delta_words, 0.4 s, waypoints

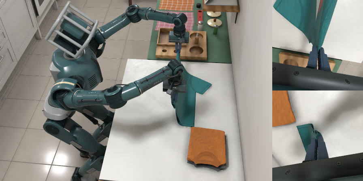R 133 1187 1124, 1 100 0, -99 1 14, 5. L 188 1187 1515, -1 100 0, -99 -1 14, 5. Base. Camera 2177, -3 70 71, 100 5 0

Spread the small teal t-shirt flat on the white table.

R right 4 up 6 near 1 tipaway 0 open 2 L right 4 up 5 near 1 tipaway 0 open 2 B500500500
